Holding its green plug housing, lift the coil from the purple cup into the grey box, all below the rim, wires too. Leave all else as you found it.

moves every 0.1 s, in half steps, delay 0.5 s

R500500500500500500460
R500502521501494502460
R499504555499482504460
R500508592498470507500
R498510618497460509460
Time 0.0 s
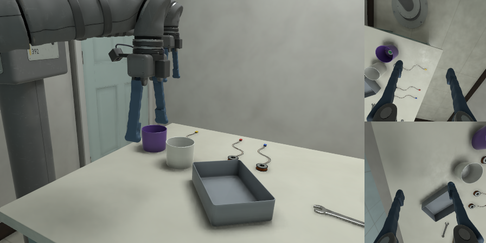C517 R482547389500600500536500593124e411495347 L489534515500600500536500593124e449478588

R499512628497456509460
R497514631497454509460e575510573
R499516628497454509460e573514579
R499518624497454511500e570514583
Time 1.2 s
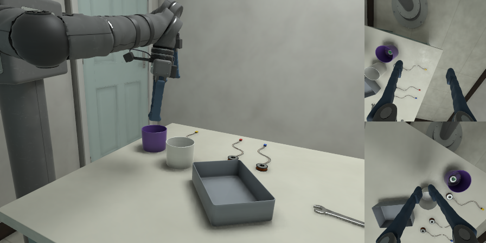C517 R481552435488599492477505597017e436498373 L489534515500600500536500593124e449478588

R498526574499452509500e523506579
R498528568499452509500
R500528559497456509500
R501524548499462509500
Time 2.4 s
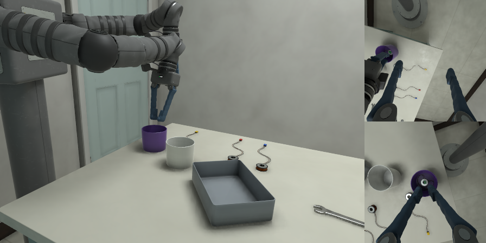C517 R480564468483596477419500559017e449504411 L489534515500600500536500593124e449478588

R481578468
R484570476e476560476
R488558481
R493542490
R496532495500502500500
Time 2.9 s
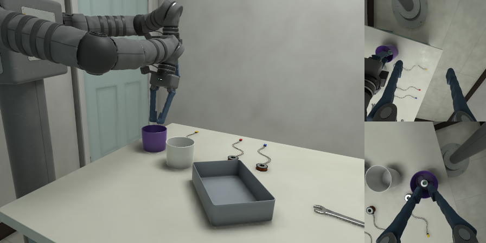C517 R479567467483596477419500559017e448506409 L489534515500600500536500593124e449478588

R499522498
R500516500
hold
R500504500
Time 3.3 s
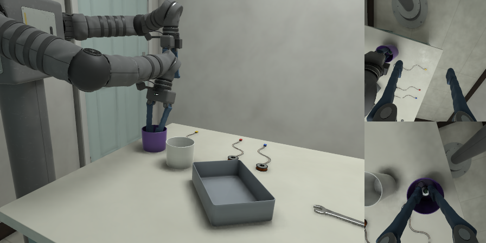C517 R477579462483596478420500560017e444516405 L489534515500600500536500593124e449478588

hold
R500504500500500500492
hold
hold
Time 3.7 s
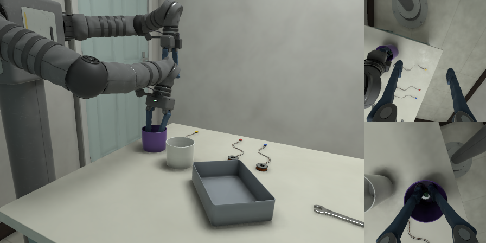C517 R476584461483596478421500561017e443519405 L489534515500600500536500593124e449478588

hold
R500502500500500500497
hold
hold
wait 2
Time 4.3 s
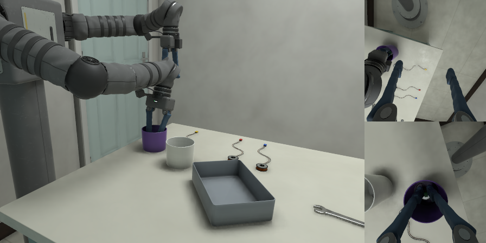C517 R476584462483596478421500561009e443519405 L489534515500600500536500593124e449478588

hold
R500486500
R500466500
R500430500
R502398499499500498500e523424486
R509376501
R514366506499498496500
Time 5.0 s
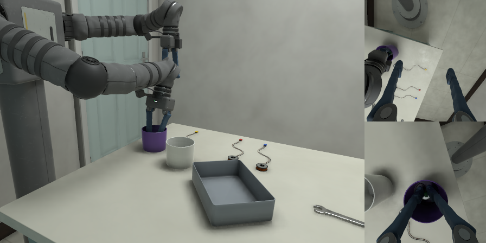C517 R476584462483596478421500561009e443519405 L489534515500600500536500593124e449478588

R519362509499498496500
R522360510498498494500
R519360507500500494500
R512360505500500494500
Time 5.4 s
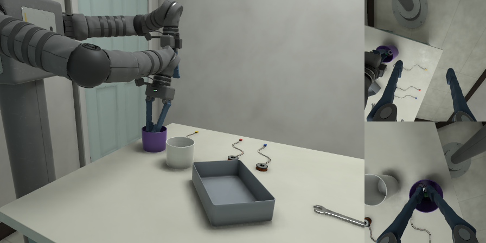C517 R476572462484596478421501561009e445512403 L489534515500600500536500593124e449478588

R505362503500498494500e493362504
R503362501498498492500e485364505
R503366497498498492500e478378505
R506372492499498492500e473388502
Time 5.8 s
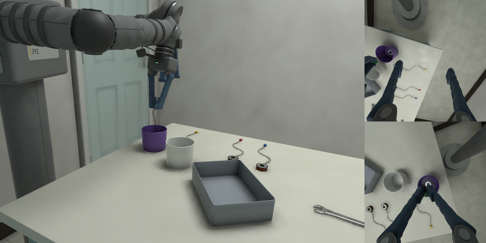C517 R480549463487597477420504560009e449493403 L489534515500600500536500593124e449478588

R513390481499498490500e471404495
R518412469499498490500e473426488
R526440456499498490500
R534464443499498490500
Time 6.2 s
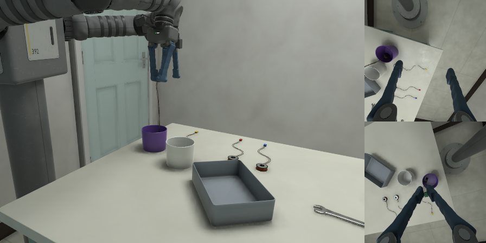C517 R481525463492597477420507559009e449471404 L489534515500600500536500593124e449478588

R543482432499498490500
R550494419499498490500
R556500407497498490500
R563500396496498489500e487522445
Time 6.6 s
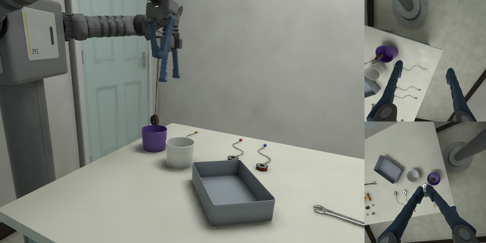C517 R483507460498597477420512558009e444454403 L489534515500600500536500593124e449478588

R570500390496498489500e487524445
R571500385498498488500
R571502385499498490500
R569506388499498490500
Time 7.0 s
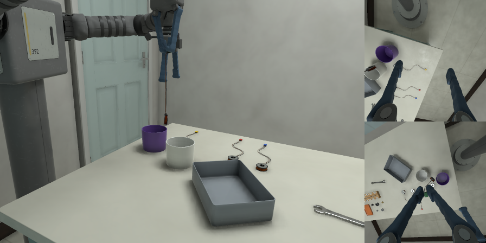C517 R490504448504597477420517557009e442453396 L489534515500600500536500593124e449478588

R565516395497498490500
R560524403497500490500
R551528417497498490500
R544526427499498490500
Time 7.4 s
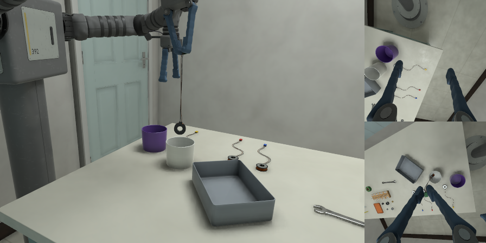C517 R502504430510597476420522556009e440457387 L489534515500600500536500593124e449478588

R534522443e498544482
R527518454498500492500
R521512468498500494500
R514508479
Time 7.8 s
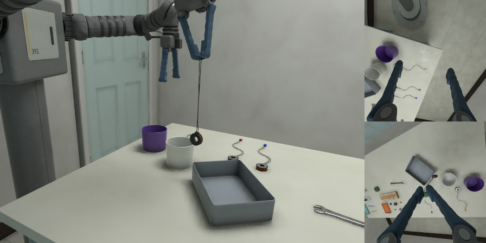C517 R513507413515596475421526555009e439465381 L489534515500600500536500593124e449478588

hold
hold
hold
hold
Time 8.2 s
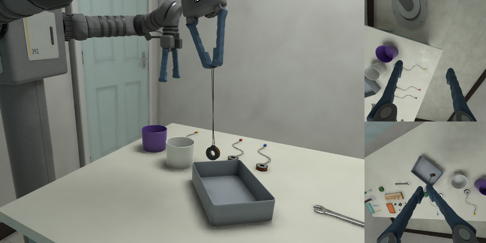C517 R519511403519595475422530555009e439472378 L489534515500600500536500593124e449478588

hold
hold
hold
hold
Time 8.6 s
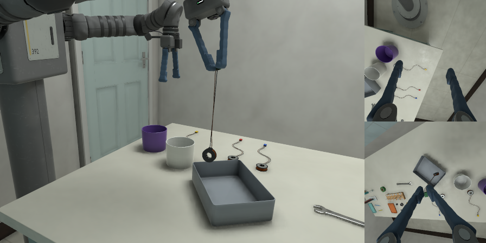C517 R521511401520595475422531555009e439474377 L489534515500600500536500593124e449478588

hold
hold
hold
hold
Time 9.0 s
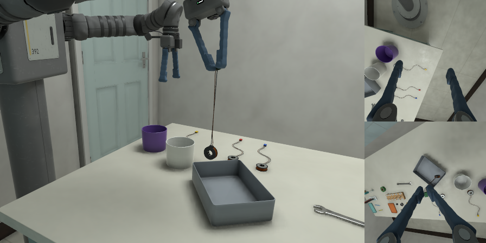C517 R521511401520595475422531554009e439474377 L489534515500600500536500593124e449478588

R500532500
R502566499
R501602497
R501618491
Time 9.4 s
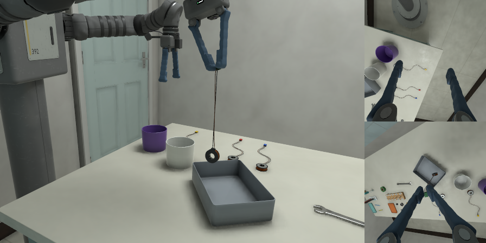C517 R521511401520595475422531554009e439474377 L489534515500600500536500593124e449478588

R504618465
R507606437
R512586404
R512568385
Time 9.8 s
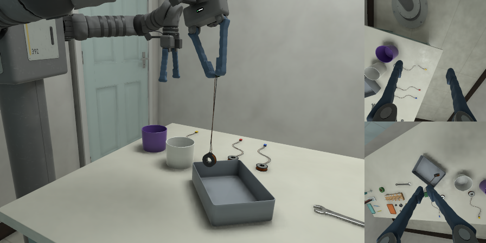C517 R521518401520595475422531555008e439476376 L489534515500600500536500593124e449478588

R513556374
R511552370
R511552370
R513556374
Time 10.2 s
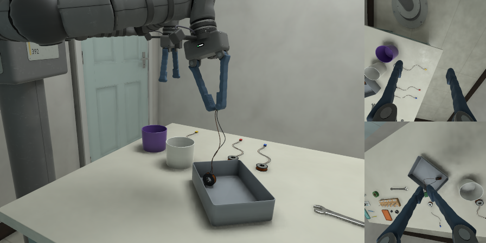C517 R522537395520595475422531555008e437488373 L489534515500600500536500593124e449478588

R519558383
R527562401
R545560450
R558558503
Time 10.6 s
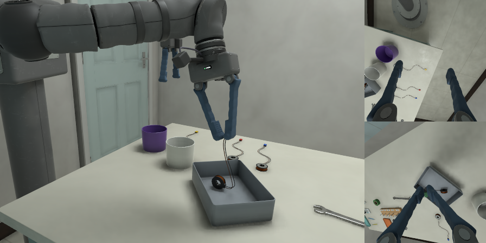C517 R524547374519595475422530555008e433495367 L489534515500600500536500593124e449478588

R558554557
R550550591
R532556607
R518566610
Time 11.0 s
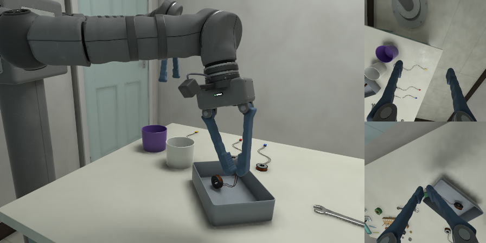C517 R528557355519595476422530555008e432498367 L489534515500600500536500593124e449478588

R506580597
R498586578
R494580554
R494564535
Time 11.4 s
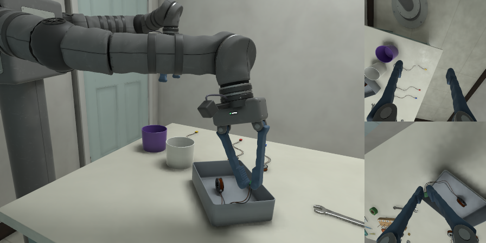C517 R537566364519595475422530555008e440500380 L489534515500600500536500593124e449478588

R497538518
R499520509
hold
hold
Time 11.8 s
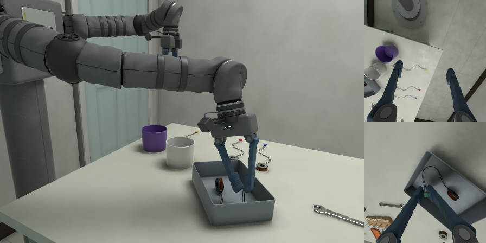C517 R538579379520595475422531555008e442507388 L489534515500600500536500593124e449478588

hold
R500500500500500500511
hold
hold
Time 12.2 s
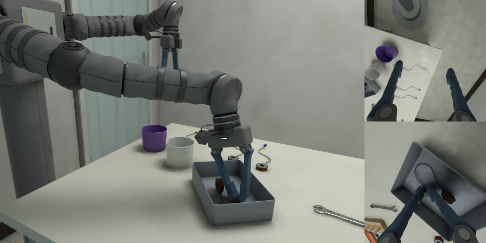C517 R537586382520595475422531555008e442511391 L489534515500600500536500593124e449478588

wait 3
R500496500
R500478500e501484489
R499454498
R500418500
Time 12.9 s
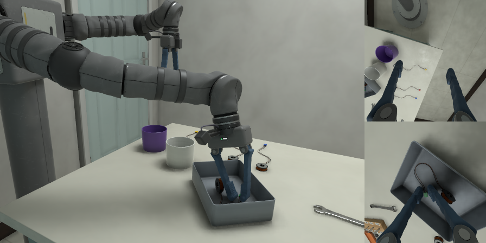C517 R537586383520595475422531555019e442511391 L489534515500600500536500593124e449478588

R498392501501500502540
R495372506501500502540
R490368509501500502540
R490376514500500500540
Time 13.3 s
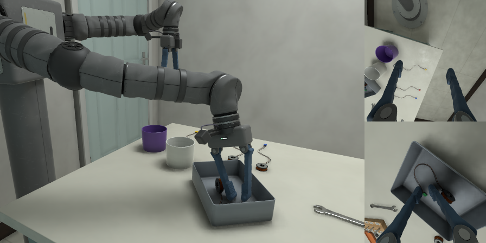C517 R537585383520595475422531554020e442511390 L489534515500600500536500593124e449478588

R489394512500500500540
R492430509501500502540
R497464503501500502540
R499490503501500502540
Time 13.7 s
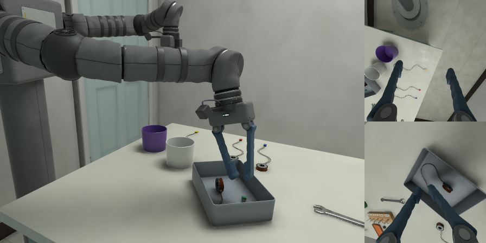C517 R537569383520595475422531554025e442504385 L489534515500600500536500593124e449478588

R501498502500500500540
R500500500500500500527
R500500500
hold
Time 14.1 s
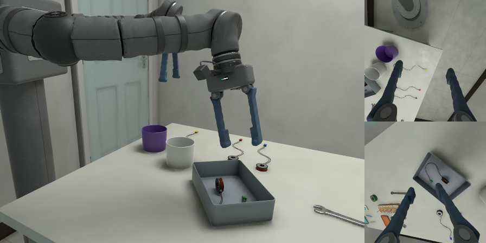C517 R535550385520595475422531554060e441497381 L489534515500600500536500593124e449478588

R500500500
hold
hold
hold
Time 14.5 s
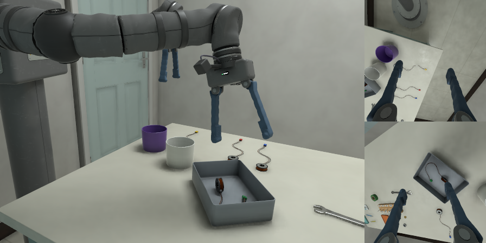C517 R535549385520595475422531554121e441496382 L489534515500600500536500593124e449478588

hold
hold
hold
hold
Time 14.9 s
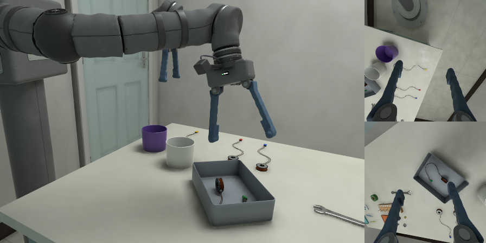C517 R535549385520595475422531554124e441496382 L489534515500600500536500593124e449478588

hold
hold
hold
hold
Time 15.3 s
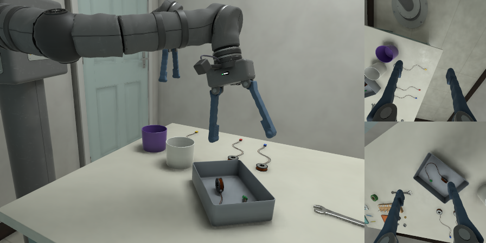C517 R535549385520595475422531554124e441496382 L489534515500600500536500593124e449478588

hold
hold
hold
hold
